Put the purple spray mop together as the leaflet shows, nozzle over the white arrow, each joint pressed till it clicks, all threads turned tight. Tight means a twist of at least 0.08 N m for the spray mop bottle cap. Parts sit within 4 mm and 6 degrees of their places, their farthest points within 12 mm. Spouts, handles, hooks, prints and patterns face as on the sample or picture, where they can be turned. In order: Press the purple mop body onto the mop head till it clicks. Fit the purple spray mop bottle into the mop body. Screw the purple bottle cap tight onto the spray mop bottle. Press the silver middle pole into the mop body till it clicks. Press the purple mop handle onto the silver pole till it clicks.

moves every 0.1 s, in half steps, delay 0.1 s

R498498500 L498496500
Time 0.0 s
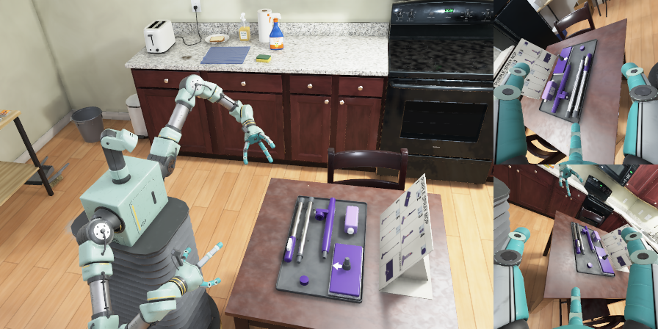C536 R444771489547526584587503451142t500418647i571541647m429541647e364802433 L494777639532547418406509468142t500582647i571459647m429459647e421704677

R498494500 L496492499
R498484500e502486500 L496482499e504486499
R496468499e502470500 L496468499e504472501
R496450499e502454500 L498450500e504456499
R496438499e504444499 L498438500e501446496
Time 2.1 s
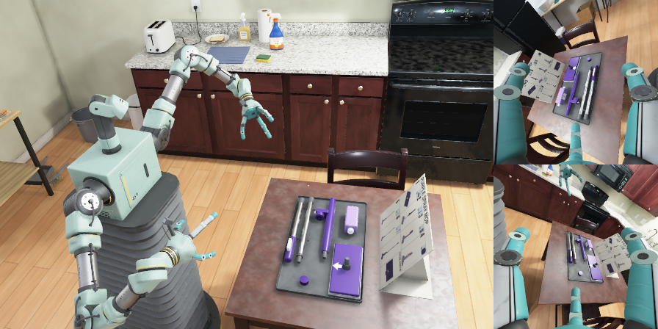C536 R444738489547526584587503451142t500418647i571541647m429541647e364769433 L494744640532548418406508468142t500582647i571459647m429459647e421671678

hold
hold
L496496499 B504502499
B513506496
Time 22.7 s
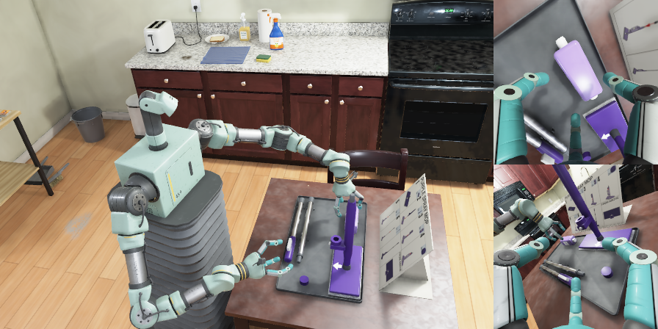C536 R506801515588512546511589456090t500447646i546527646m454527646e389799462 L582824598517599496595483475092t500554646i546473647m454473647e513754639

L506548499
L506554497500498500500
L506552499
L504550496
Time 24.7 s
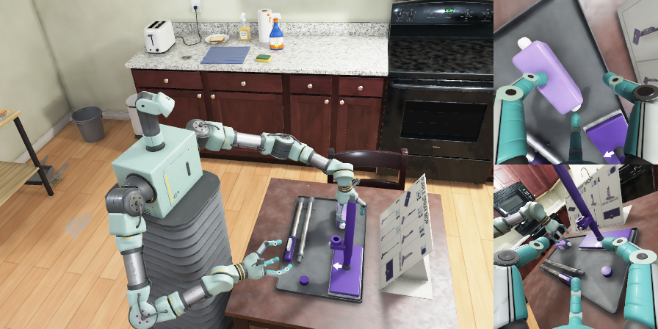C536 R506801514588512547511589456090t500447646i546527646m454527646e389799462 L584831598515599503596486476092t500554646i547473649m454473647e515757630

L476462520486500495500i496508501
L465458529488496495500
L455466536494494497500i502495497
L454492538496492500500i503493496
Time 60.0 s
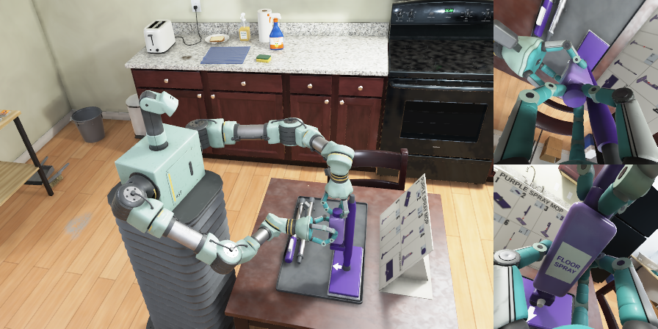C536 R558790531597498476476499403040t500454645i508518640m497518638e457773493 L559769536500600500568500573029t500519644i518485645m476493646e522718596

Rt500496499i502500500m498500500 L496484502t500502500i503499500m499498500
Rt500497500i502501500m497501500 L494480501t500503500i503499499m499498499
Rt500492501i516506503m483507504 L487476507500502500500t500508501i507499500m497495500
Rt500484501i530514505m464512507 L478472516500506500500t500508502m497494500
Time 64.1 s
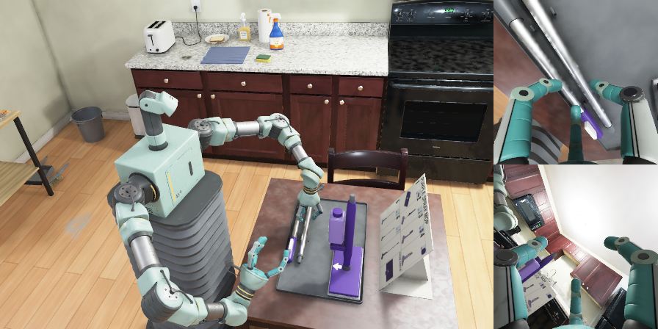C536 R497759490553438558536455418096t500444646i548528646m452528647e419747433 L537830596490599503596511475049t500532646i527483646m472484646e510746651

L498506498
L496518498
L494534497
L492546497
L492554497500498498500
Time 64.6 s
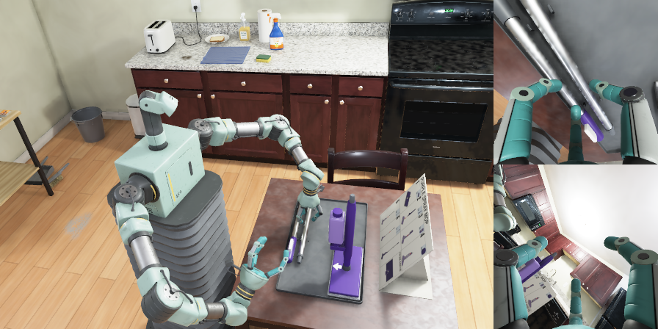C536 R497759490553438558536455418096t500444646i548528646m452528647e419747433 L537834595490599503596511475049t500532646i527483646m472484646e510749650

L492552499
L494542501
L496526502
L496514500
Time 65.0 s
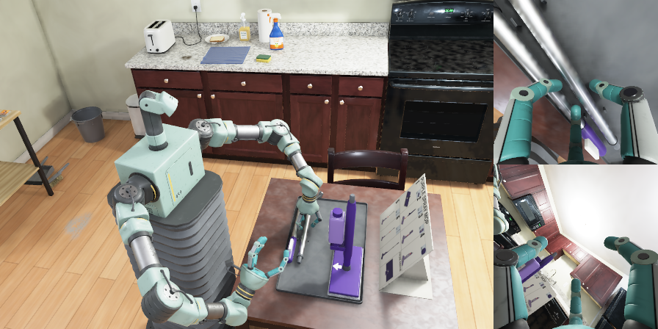C536 R497759490553438558536455418096t500444646i548528646m452528647e419747433 L536843595490599503596510475049t500532646i527483646m472484646e509753648

hold
hold
hold
hold
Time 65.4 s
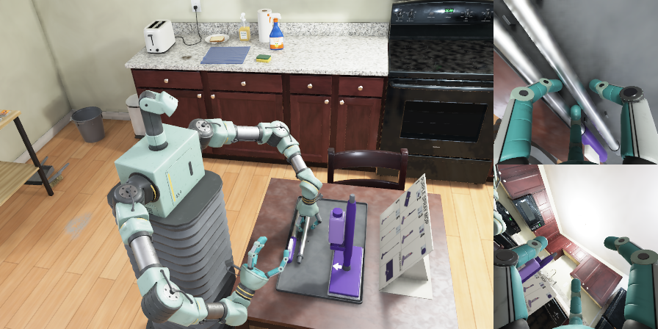C536 R497759490553438558536455418096t500444646i548528646m452528647e419747433 L536844595490599503596510475049t500532646i527483646m472484646e509754648

hold
hold
Lt500496500i497503500m504502500
Lt500489500i491506500m510506500
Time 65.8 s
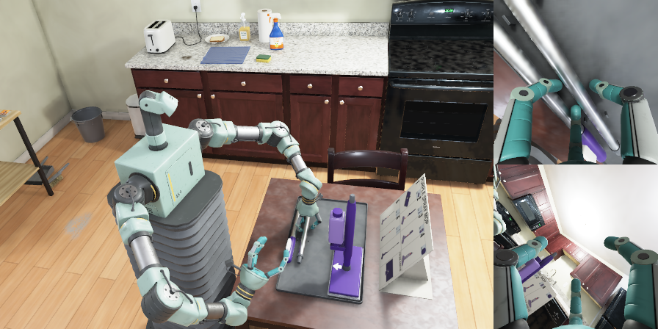C536 R497759490553438558536455418096t500444646i548528646m452528647e419747433 L536844595490599503596510475048t500532646i527483646m472484646e509754648

Lt500489500i490506500m510506500
Lt500489500i490506500m510506500
Lt500500499i499501499m501501499
Lt500482490i479513486m522514486
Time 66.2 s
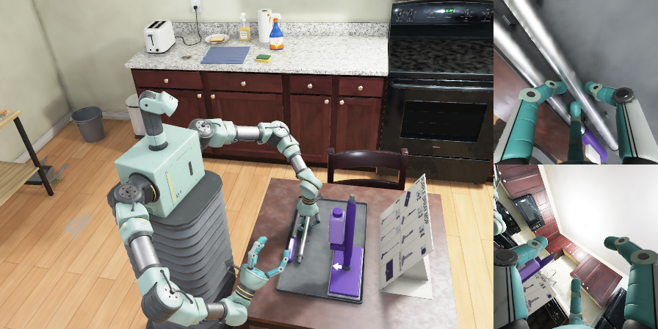C536 R497759490553438558536455418096t500444646i548528646m452528647e419747433 L536844595490599503596510475030t500523647i519488647m481488647e509754648

Lt500466477i464523467m537523466
Lt500459469i458526454m542526453
L498494500t500460470i469524464m531524463
L498490500t500459470i469525465m531525464
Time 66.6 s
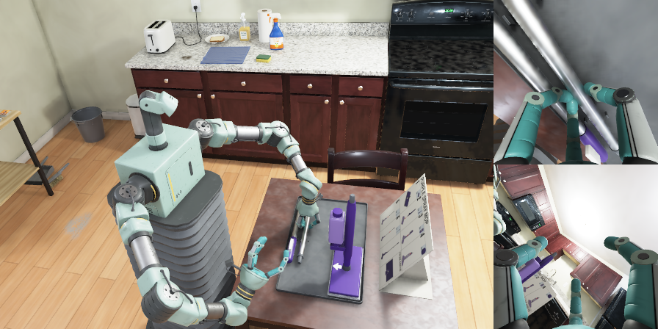C536 R497759490553438558536455418096t500444646i548528646m452528647e419747433 L536844595490599503596510475014t500521645i505490639m495490640e509754648

L498484500498500500500i470525465
L500470498494500501500
L501454494492500501500
L505432488486498501500
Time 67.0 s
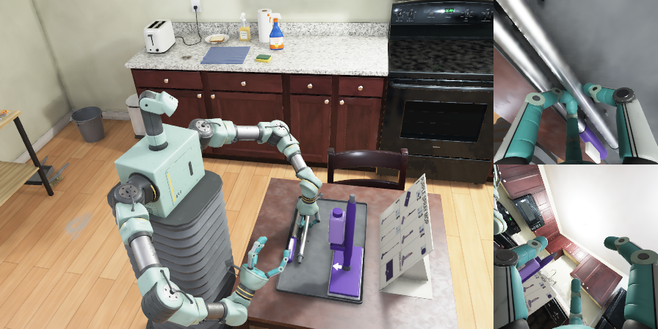C536 R497759490553438558536455418096t500444646i548528646m452528647e419747433 L536841595490599501596510475014t500521645i505489640m495489640e509752650

L505414484482498502500
L510394479474496502500
L512376475470496503500
L515362471463494505500
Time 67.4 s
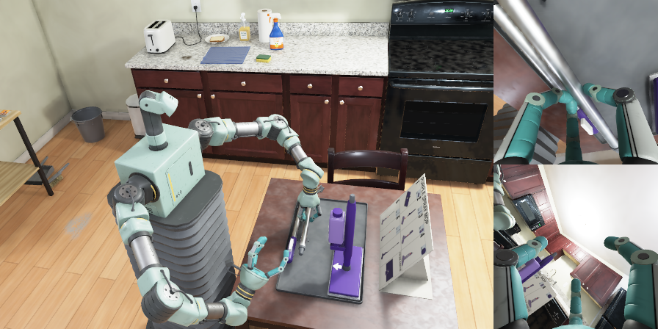C536 R497759490553438558536455418096t500444646i548528646m452528647e419747433 L538827592489599490597508476014t500521645i505489640m495489640e508745656

L515352467459494504500
L517348469457494506500
L519346472455494506500
L520346476453494506500
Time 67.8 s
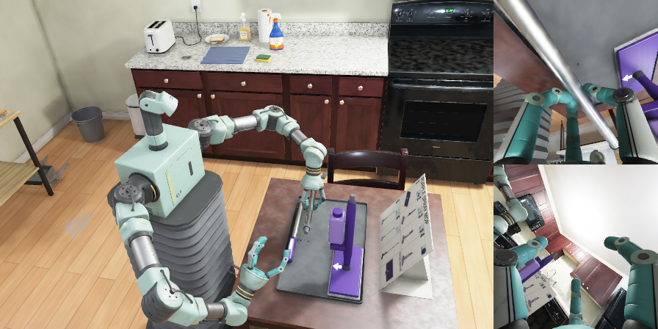C536 R497759490553438558536455418096t500444646i548528646m452528647e419747433 L541802586487593467597505478013t500521645i505489640m495489640e506738662

L520346478453492506500
L520346482451492504500
L522346484451492506500
L524348482451494506500
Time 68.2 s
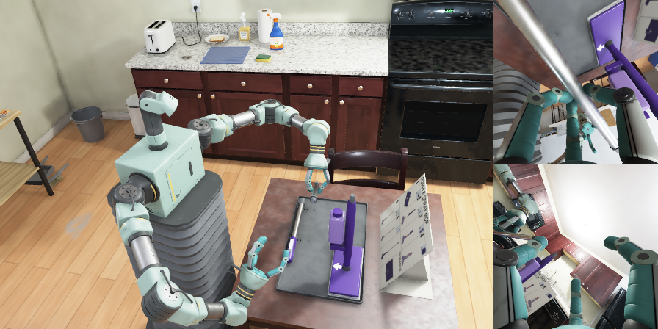C536 R497759490553438558536455418096t500444646i548528646m452528647e419747433 L545776582487580442598502481013t500521645i505489640m495489640e503733667

L526350478453494506500
L529354468453494504500
L530360458453492504500
L535366445455494504500
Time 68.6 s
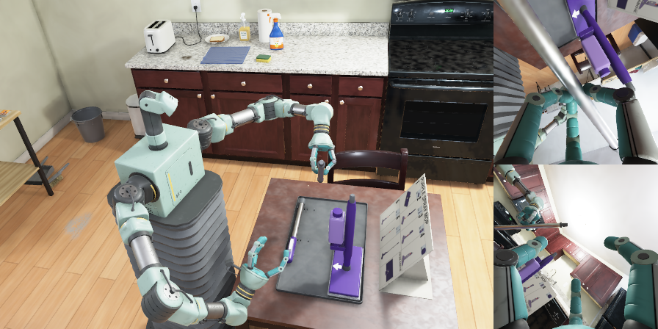C536 R497759490553438558536455418096t500444646i548528646m452528647e419747433 L550750577487561422599501484013t500521645i505489640m495489640e504731666

L538370435455494506500
L541374425457494504500
L541376419457492504500
L542378415457492504500
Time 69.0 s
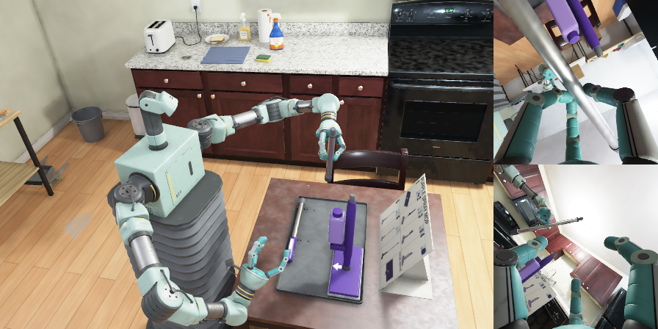C536 R497759490554438558536455418096t500444646i548528646m452528647e419747433 L557728566488538408599500488013t500521645i505489640m495489640e511731656

L544382416457492504500
L541392421459494504500
L536406429464494503500
L527422440468494503500
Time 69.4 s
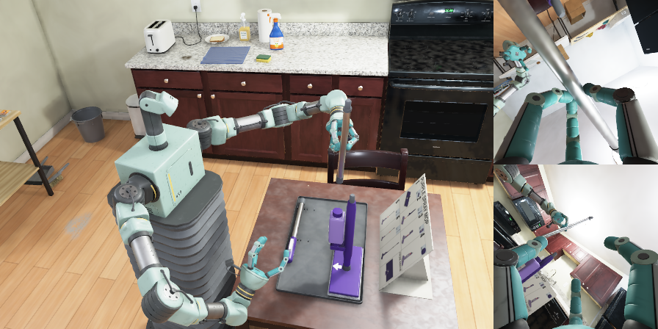C536 R497759490553438558536455418096t500444646i548528646m452528647e419747433 L565708551491515401600500491013t500521645i505489640m495489640e517731642

L522438454474496502500
L515454467482496502500
L508470479488498501500
L501482488
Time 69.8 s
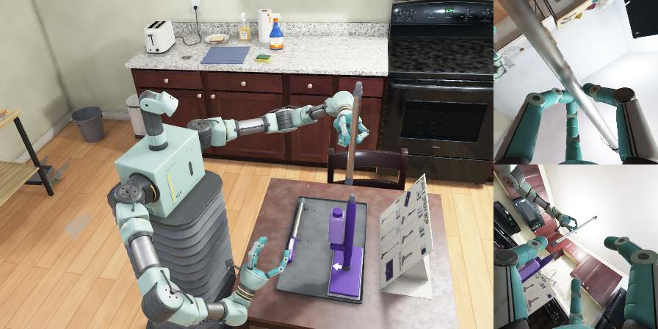C536 R497759490553438558536455418096t500444646i548528646m452528647e418747433 L569698543493501400600501493013t500521645i505489640m495489640e520730634

hold
hold
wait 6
L495498491
L494500481
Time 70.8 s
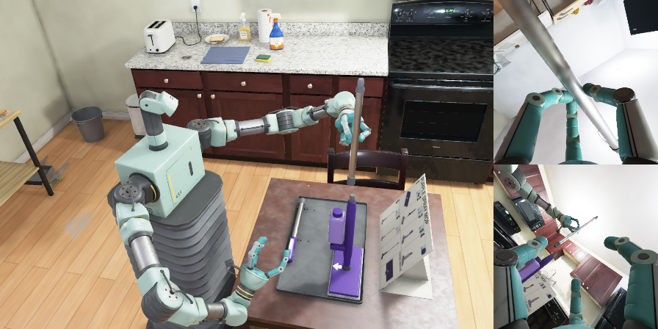C536 R497759490553438558536455418096t500444646i548528646m452528647e418747433 L570697542494499400600501494013t500521645i505489640m495489640e520730634

L491506463
L492510453498498498500
L492516453
L493518463
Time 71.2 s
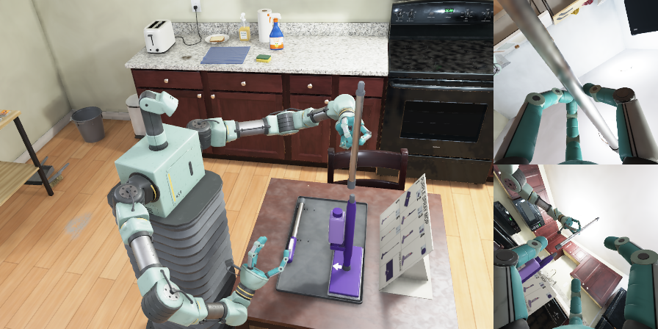C536 R497759490553438558536455418096t500444646i548528646m452528647e418747433 L569698536494498400600500494013t500521645i505489640m495489640e521732630

L494520477
L495520491
L496518500
L496512502
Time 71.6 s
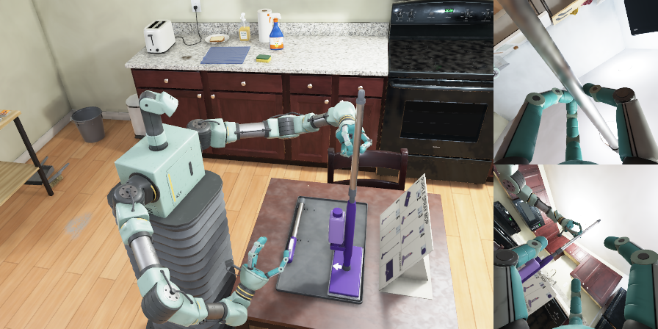C536 R497759490553438558536455418096t500444646i548528646m452528647e418747433 L569702532495498400600500495013t500521645i505489640m495489640e521735629

hold
hold
hold
L496502500
L496510500
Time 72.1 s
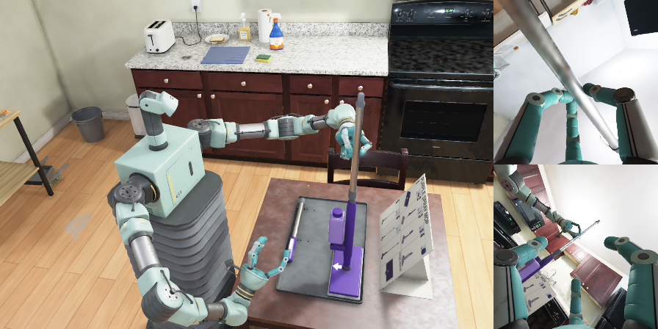C536 R497759490553438558536455418096t500444646i548528646m452528647e418747433 L569704533495498400600500495013t500521645i505489640m495489640e521735629

L496522502
L498534502
L500542502
L502548500
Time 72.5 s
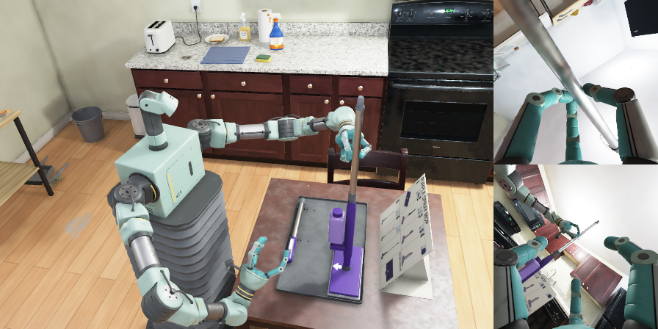C536 R497759490553438558536455418096t500444646i548528646m452528647e418747433 L569708533495498400600500495013t500521645i505489640m495489640e520739630

L502548500
L506558499
L510562495m532525462
L512562495
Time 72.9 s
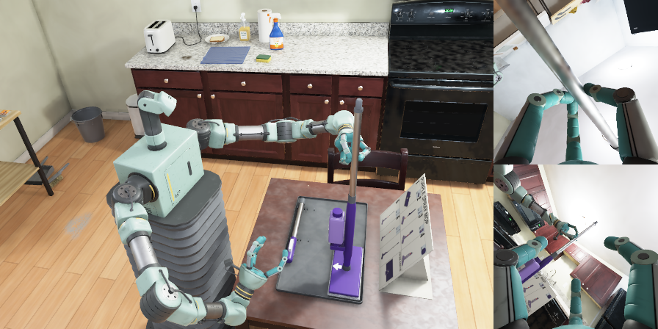C536 R496758490553438558536455418096t500444646i548528646m452528647e419747433 L569710533495495400600497495014t500521645i501490640m492490641e520741629

hold
L508552499508500505500m535525460
hold
hold
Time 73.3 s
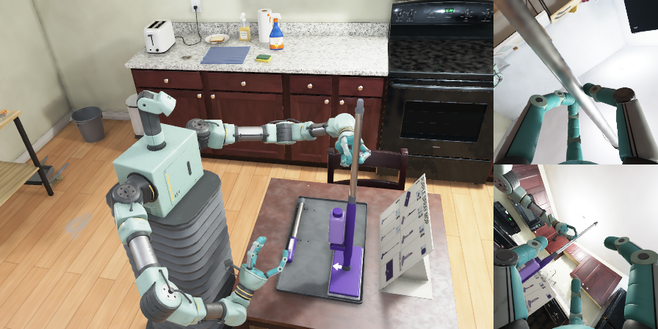C536 R496759489553438558536455418096t500444646i548528646m452528647e419747433 L569712533494495400600497494014t500521645i500489640m490490642e520742629

hold
L506534499t500477488i484514484m522515483
L502522498t500501500i500501500m501500500
L500510498t500502500i501499500m500499500
L494490497t500503500i503499500m499500500
